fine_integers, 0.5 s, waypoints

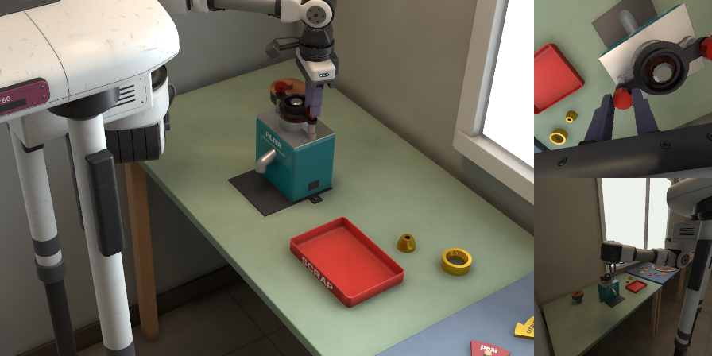R 688 99 226, 0 0 -100, 31 95 0, 24. Base. Camera -245 -1120 1212, 44 66 -61, 83 -55 2
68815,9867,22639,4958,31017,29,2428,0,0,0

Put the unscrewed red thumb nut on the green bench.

68834,9873,22622,-13605,28321,19,0,-3,-6,-1
